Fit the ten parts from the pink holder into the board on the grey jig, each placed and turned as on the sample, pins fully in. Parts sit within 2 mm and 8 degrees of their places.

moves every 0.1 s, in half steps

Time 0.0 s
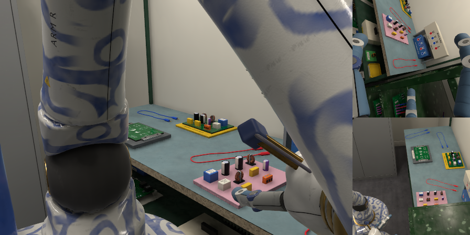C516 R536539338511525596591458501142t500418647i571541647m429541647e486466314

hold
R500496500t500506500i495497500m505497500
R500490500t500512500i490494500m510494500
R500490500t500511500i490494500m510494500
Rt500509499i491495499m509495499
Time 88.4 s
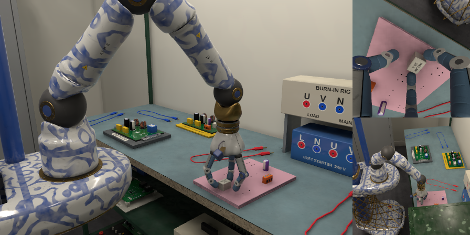C516 R532600444500600500442501581045t500469646i527516646m474515646e481478422

R500504500t500504500
Rt500504500i496498500m504498500
Rt500504500i496498500m504498500
Rt500504500i496498500m504498500
Rt500504500i501500500m501500500
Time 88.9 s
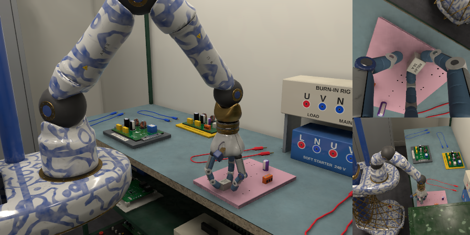C516 R532600444501600500442501581034t500476646i523513647m478512647e481478422

Rt500504500m500501500
Rt500504501
Rt500504500
Rt500505500
Rt500506500
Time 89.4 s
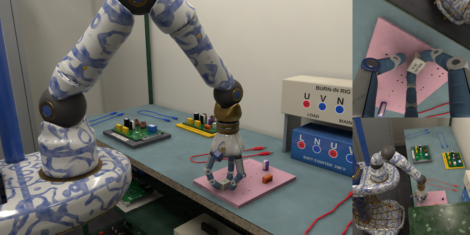C516 R532600444501600500442501581031t500483647i524514647m478513647e481478422

Rt500505500
Rt500505500
Rt500505500
Rt500505500
Rt500505500
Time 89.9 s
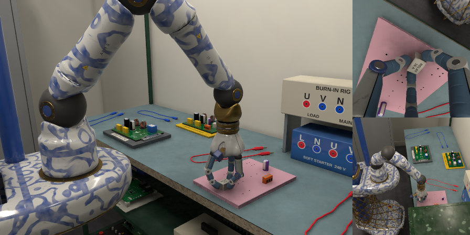C516 R532600444501600500442501581026t500491647i524514647m478513647e481478422

Rt500505500
Rt500504498i495498499m505496498
Rt500511493i484491493m517490492
Rt500518487i474485486m526485485
Rt500519486i472484483m528484482
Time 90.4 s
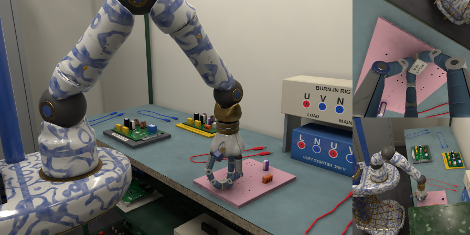C516 R532600444501600500442501581018t500496644i522512646m481511646e481478422

Rt500518488m527485483
Rt500517489
Rt500516489
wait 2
R497490499
R497476502501500497500
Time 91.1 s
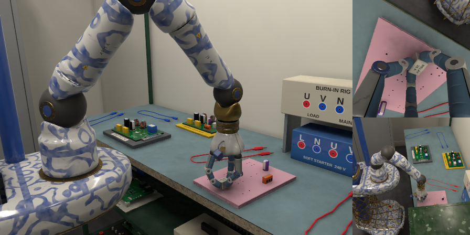C516 R532599444501600500442501581017t500496644i522512646m481511646e480478422

R492454511501504490500
R484438525504510482500
R467432548508520473500
R452438570512528468500
R439458591516534475500
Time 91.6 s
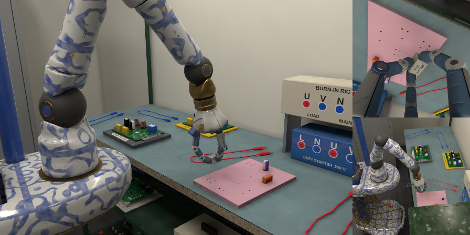C516 R524584456522597504457506590017t500496644i522512645m481511646e462465431

R431478607522540486500t500516490m528486483
R429492615524542498500
R427498619524542510500
R427502619522542515500
R428504618522542515500
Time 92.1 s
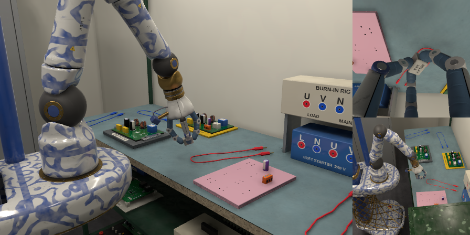C516 R506582486524596513494488599017t500496644i522511646m481511646e449460444

R428502621524542514500
R428502621524544514500
R428502621523542517500
R426502622521542521500
R426502622519542522500
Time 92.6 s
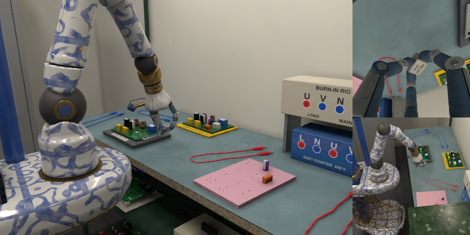C516 R487582518518596523534472590017t500496644i522511646m481511646e449461454

R428502621516542521500t500515491i472486483
R428502622512542521500
R429502620505542522500e515526572
R434504612493540520500
R443506598482536517500
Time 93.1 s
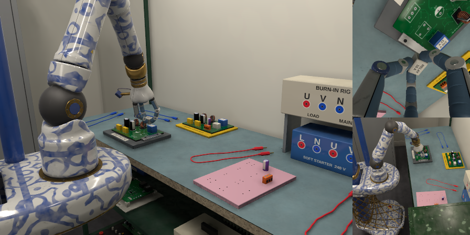C516 R468582548510598520569479569018t500496644i522511645m481511646e451467472

R457520574479528512500
R471534551479518507500
R485544527486510503500
R494548510
R498538501
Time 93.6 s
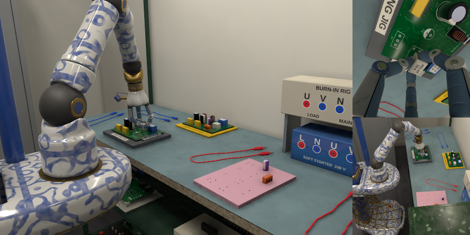C516 R463592557507600506578491562018t500496644i522511645m481511646e453478490

R499526498
hold
R502502499
hold
hold
hold
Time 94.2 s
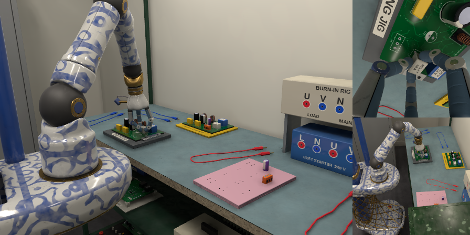C516 R463594557507600506578491562018t500496644i522511645m481511646e453479492

R502502499500502500500
R503506498499504498500
R501506497
R499504498t500514491i471486482m528486482
R500506500
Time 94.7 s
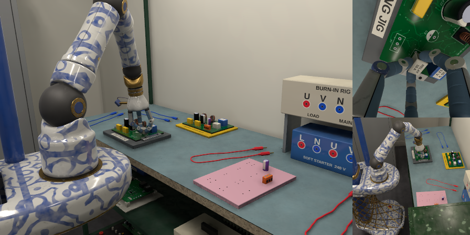C516 R463596556508600506579490561018t500496644i522511645m481511646e453479492

R500508500
R500508500
R500500500
hold
R500500500
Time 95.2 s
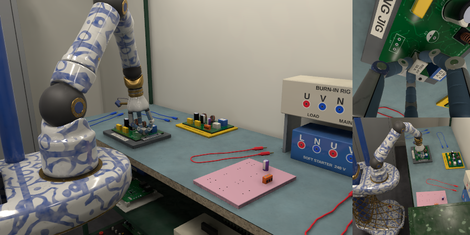C516 R463596556508600506579490561017t500496644i521511645m481510645e453480493

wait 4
R500498500
R498498501t500513492
R498500501
R500504500
R500506500
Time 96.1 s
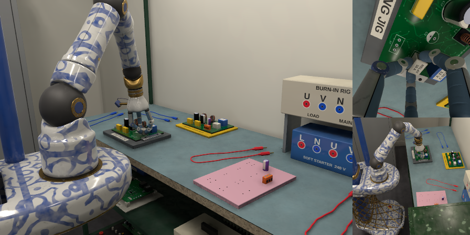C516 R463597556508600506579490561018t500495644i521511645m481510645e453480493

R500508500
hold
R500500500
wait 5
Rt500512493i472487483m527487483
Rt500506497i486493494m514493494
R500500500498500501500t500499500i500500501m501500500
Ri501500500m499500500
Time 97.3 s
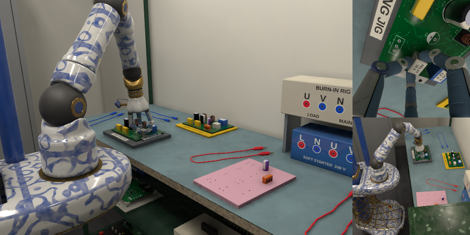C516 R463597557508600505579491561019t500494645i522511646m480511646e453480493

Rt500499500i501501500m499501500
Rt500498499i501501499m499501499
Rt500497500i502502500m498502500
Rt500483501i508506500m492506500
Rt500479502i510507501m490507501
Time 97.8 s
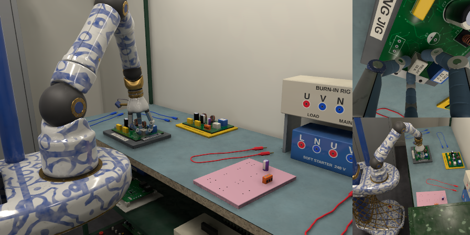C516 R463597557508600505579491561030t500488645i526514646m476513646e453481493

Ri507505501m493505501
Rt500491501i502502501m498501501
Ri499500500m501499500
Rt500498500i497499500m503498500
Ri496498500m504498500
Ri496498500
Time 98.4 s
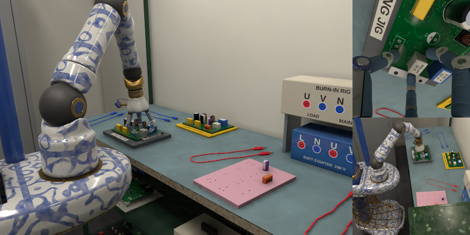C516 R463597557508600505579491561050t500470647i531518647m471517647e453481493

R499492498i496498500
R501480497i499500500
R503462496502500499500t500505500i496498500m505497500
R504448495504498500500i496498500
R513444486512494498500t500505500i496497500m505497500
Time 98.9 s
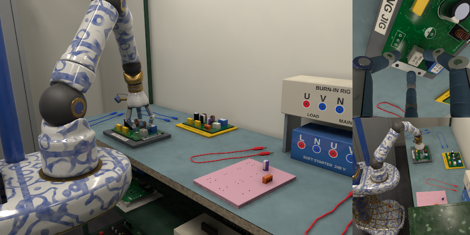C516 R463590556508599507578490561039t500473647i525515647m477514647e452477489

R526452469520488496500t500503500i496497500
R547468449525478491500t500501500i498499500m502499499
R567486426524470486500t500505498i494497498m507496497
R583498410514464483500t500501500i498499500m500499500
R592500403500460479500t500502499i497498499m502498499
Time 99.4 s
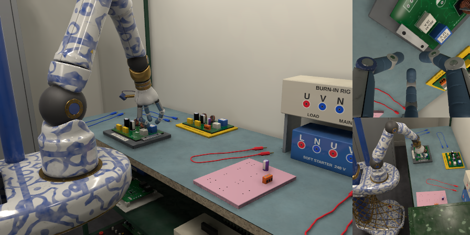C516 R477583542513595527562471573027t500478646i520511646m483510645e452466470

R598500400491460480500t500498501i501500501m497502501
R598500397487460480500
R598500397484460479500
R598498397481458478500
R598498400480460481500
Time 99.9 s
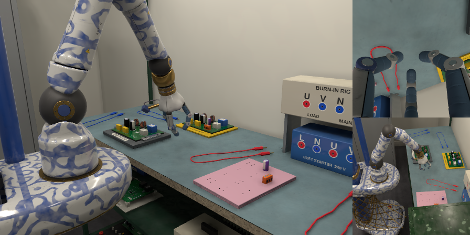C516 R503583515522595523525472593031t500476646i521512647m480512646e458464455

R599500399479460482500
R601500398479460482500
R600498396478460485500
R600498396476460486500
R599500399476460486500
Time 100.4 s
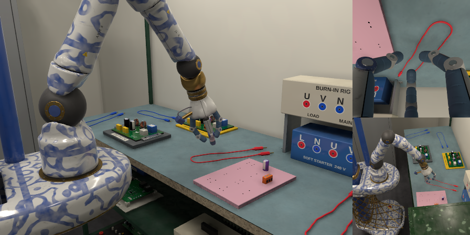C516 R529583488528595514487489599031t500476646i521511647m480512646e467467443

R599500399477460488500e541526443
R601500398476458493500e548532434
R598504404478460505500
R591510413478464519500
R576522428483470530500
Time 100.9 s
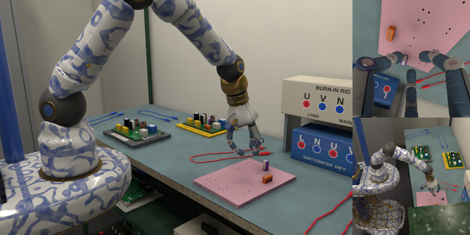C516 R554584462523597505453507588031t500476646i521511647m480512646e481478426

R556536448486476537500
R535538469491486530500
R517532486495494519500
R504518495498498508500
hold
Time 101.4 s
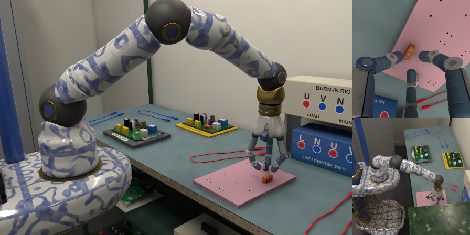C516 R562592454500600500442500581031t500476646i521511647m480512646e496494423

hold
hold
hold
R501504502
R501508502
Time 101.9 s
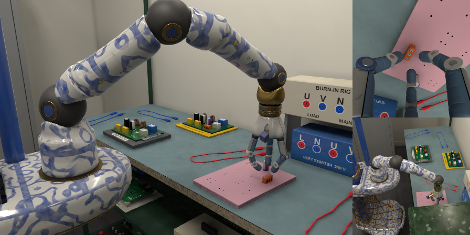C516 R562593454500600500442500581031t500476646i521511647m480512646e496494423

R501516502
R500524500
R500528500
R500526500
R500520500
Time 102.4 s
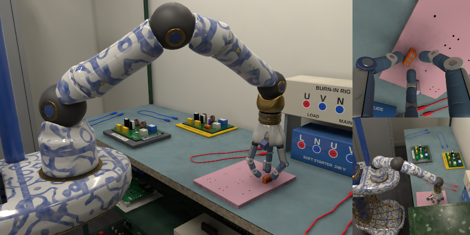C516 R562598454500600500442500581031t500476646i521511647m480512646e498497424

R500514500t500502500i497499500m501499500
R500508500t500505500i495498500m503498500
hold
Rt500505500i495497500m504498500
R500500500t500505500i496497500m504498500
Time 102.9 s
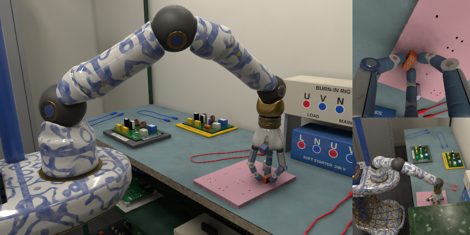C516 R562601454500600500442500581022t500481646i516509647m483510646e498498424

Rt500505500i496497500
Rt500501500i499499500m500499500
Rt500509495i488493493m510493494
Rt500517490i478487485m521487486
Rt500523486i473484479m527483480
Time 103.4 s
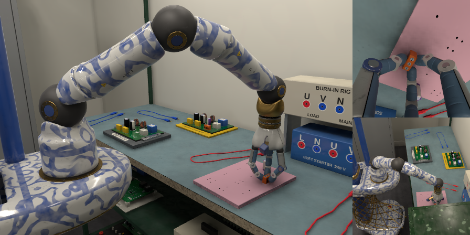C516 R562601454500600500442500581011t500484646i508508644m490508644e498498424

Ri480484484m520486486
Rt500524486i485483487m518486486
Rt500518491i492486493m512489492
R500498500t500516492i494486494m510490493
R500488500i488489490
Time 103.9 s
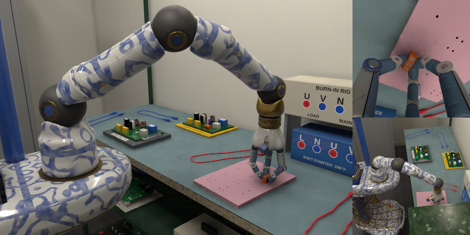C516 R562601454500600500442500581007t500484646i506507644m494508643e498498424

R500476500
R497456499
R497440502500502496500
R489432509501504486500
R477436520505508476500
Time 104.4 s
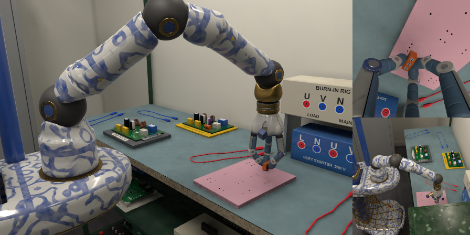C516 R561589455505600500443503582007t500484646i505508643m494508643e493490424

R458456535509516467500
R440478552512524464500
R418492571517530472500
R405498585521534484500t500519490i486487489m513489490
R399500590523536496500t500518491i487488490m511489491
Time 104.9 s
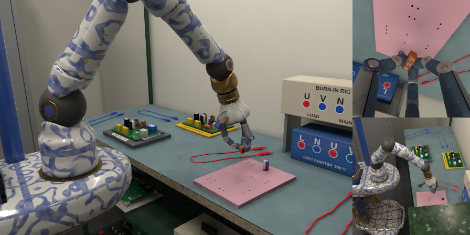C516 R545583470531595507464505593007t500484646i505508643m494508643e473470434

R399500593523538508500t500520489i485487487m514488489
R399500595521538513500t500522488i482485485m516486487
R399500595522538515500t500523487i481485484m517486486
R399500595522538515500
R399500595520538516500t500522487
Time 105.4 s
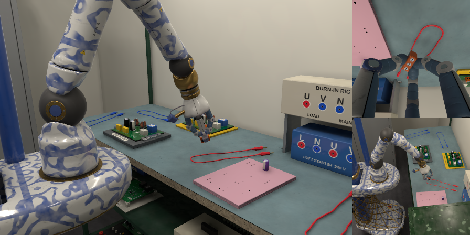C516 R519582495528595516498484599007t500485646i505508643m494508643e461464447

R399502598519538517500m517486485e477494536
R399502598520538519500
R400500597518538520500
R399500598516536521500
R399502598516536521500
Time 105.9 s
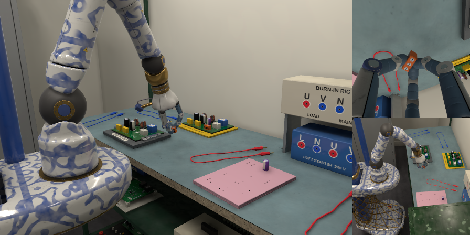C516 R492582520520595523534471590007t500485646i505508643m494508643e454463457

R399502595514538522500
R399502598513538523500
R402502596506538524500
R411502591491536525500
R419504581478532526500
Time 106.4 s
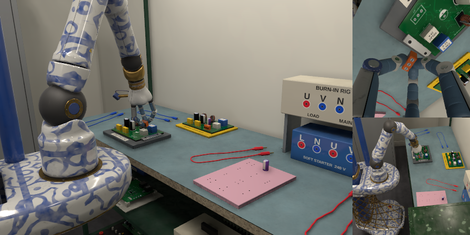C516 R466583544510597523567477571007t500485646i505508643m494508643e450466472

R439518564469524522500
R456532545466518517500
R476544527474510510500
R489548513485504506500t500517491i487488490m511489491
R497538504t500516492i489489491m510490492
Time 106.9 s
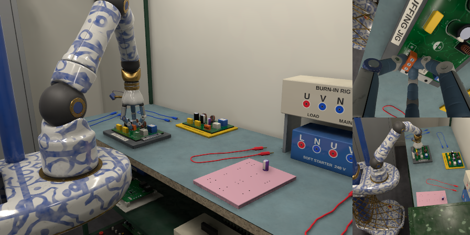C516 R456592554498600498578503562007t500485646i505508643m494508643e454479491

R500524500
R499512498
hold
hold
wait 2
R502500499
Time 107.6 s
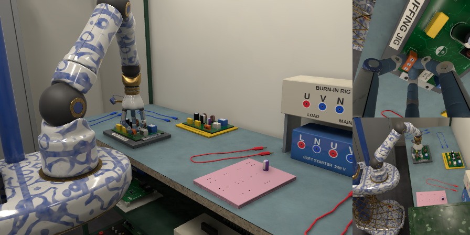C516 R455595554498600498578503563007t500484646i505508643m494508643e455481493

R503504501497500504500
R503506501495500507500
R502510499e518514504
R502510499
R500508500
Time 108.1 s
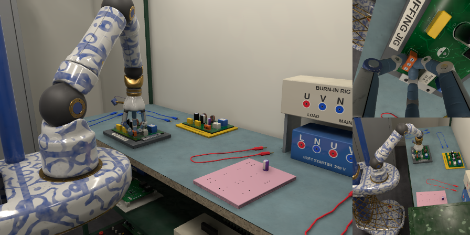C516 R456597554495600496578507563007t500484646i505508643m494508643e458483494

R500508500
hold
hold
R500500500t500517491i487488490m511489491
Rt500516492i489489491m510490492
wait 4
Rt500510496i493493495m506494496
Rt500502499i499499499m501499499
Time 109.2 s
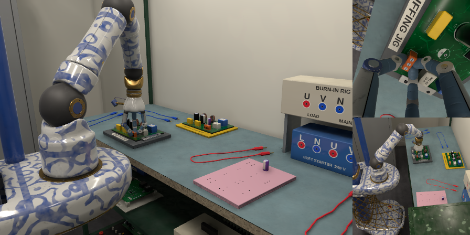C516 R456598554495600496578507563007t500484646i505508643m493508643e458484494

Rt500499500i501500500m499500500
Rt500499500i501501500m499501500
Rt500498500i502501500m498501500
Rt500498500i502501500m498501500
Rt500495499i508503501m494502501
Ri510502502m492502502
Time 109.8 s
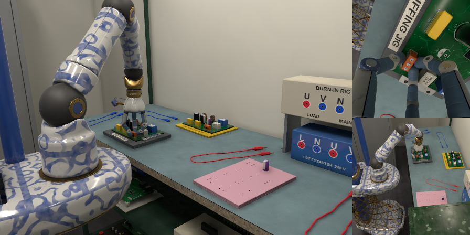C516 R456598554495600496578507563016t500480647i509510644m490510643e458484494

Rt500497500i510502502m492502503
Rm494501503
R502496499
R502484499i502500501m498500501
R502470499502500499500t500501500m500499500
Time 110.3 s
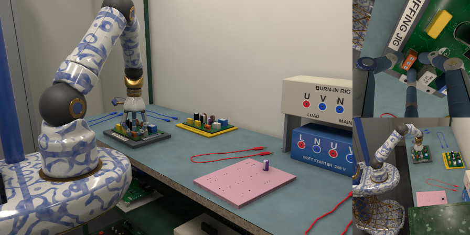C516 R456597554495600496578507563029t500477647i519512646m481511647e458483494

R503454496505498497500t500504499i497497499m505496498
R512444489513494495500t500501500i501500500m501499500
R528446475525488488500t500504499i496497498m505497498
R548458459536480482500t500500501i500500501m498501501
R569476443536468475500i500500501
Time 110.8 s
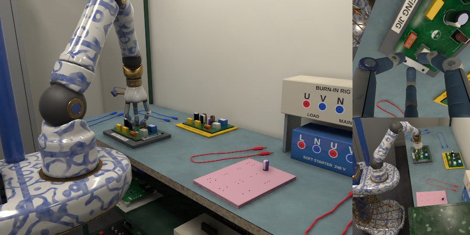C516 R462584550503599513572489569022t500480646i517510645m485509646e454471479

R587492431527460471500
R599498422511456471500
R607500417497454474500
R610500418489454476500
R611500420485454477500
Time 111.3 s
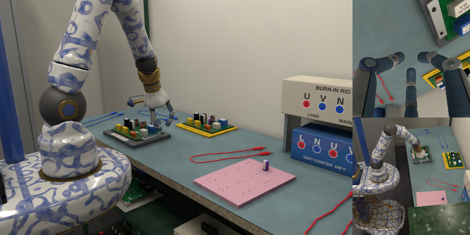C516 R488583531517595527535469588025t500479647i518510647m482510647e456465462

R609500421483454477500
R610500418481454478500
R611500420481454478500
R609500421479454479500
R609498421478454480500
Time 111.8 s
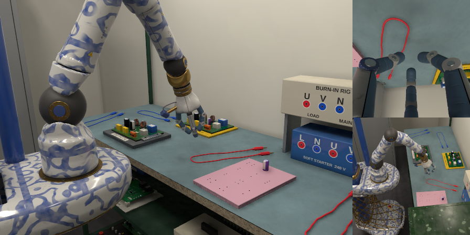C516 R517583509525595520490482598025t500479647i518510647m482510647e466467451

R608498419479454482500
R610500418479454482500e549526448
R613500419476452486500e554532445
R612500422475454491500e555540447
R609502425475454500500
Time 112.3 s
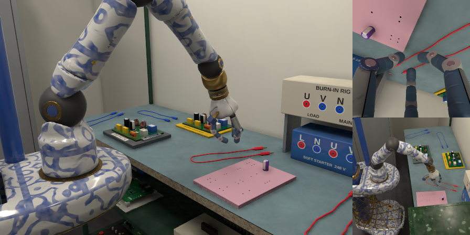C516 R546583488529595512449505586025t500479647i518510647m482510647e480475437

R602510432476458514500
R589520441476464527500
R567532456482472533500
R543538471487480530500
R522532486493488520500
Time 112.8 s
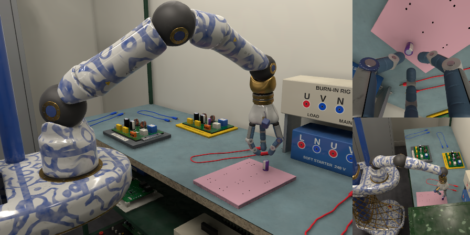C516 R566589473504600501425502566026t500479647i518510647m482510647e499497432

R509522495496496509500
hold
hold
R498500501500500500500
hold
hold
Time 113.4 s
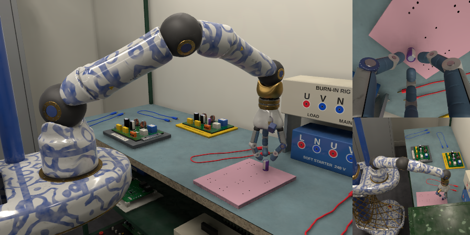C516 R567592472500600500424500565026t500479647i518510647m482510647e502501433

R500504500500498500500
R500508500500496500500
R500516500
R500520500
R500518500
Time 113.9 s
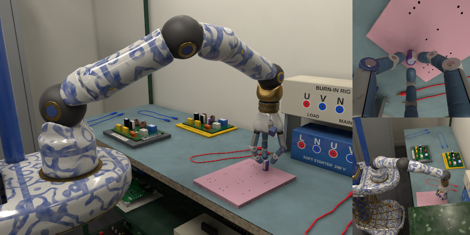C516 R567595472500600500423500564026t500479647i518510647m482510647e503503433

R500514500t500504500i498499500m503499500
R500510500t500506500i496498500m505498500
Rt500506500i496497500m505497500
R500502500t500506500i496497500m505497500
Rt500506500i495497500m505497500
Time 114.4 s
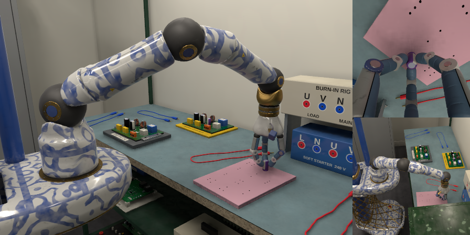C516 R567598472500600500423500564016t500485647i515508647m486508647e503504433

Rt500502499i499499499m502499499
Rt500510494i488493493m512492492
R500500500t500518489i478487485m522486484
R500490500t500524485i471484479m528483478
R498476501501500497500
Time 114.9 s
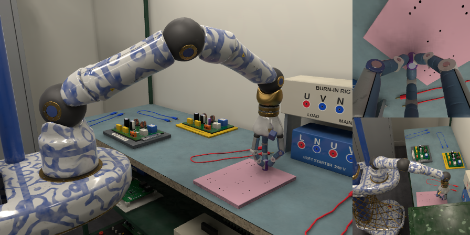C516 R567597472500600500423500564011t500488646i513507646m488507646e503504433

R490456508502500487500
R479440516506500478500t500522487
R459432530510500469500
R442436544514498463500
R422456562515498469500e419412511
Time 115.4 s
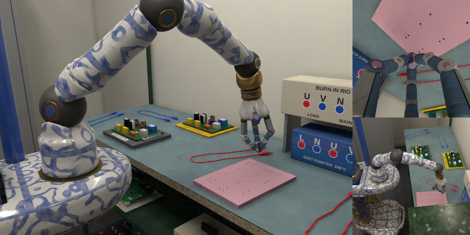C516 R560583479522597506424513564011t500488646i513507646m488507646e489484431

R408476577513498479500e430432526
R399492586511498491500
R397498587510496501500
R398500589508496507500
R398500589508496510500
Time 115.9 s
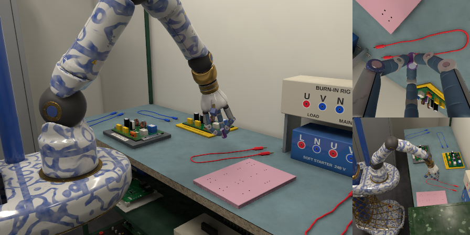C516 R535580501530594516424514563011t500488646i513507646m488507646e475472441

R398500589508496510500
R398500589508496510500
R397500590508496510500
R398500589508498510500
R398500589508498510500
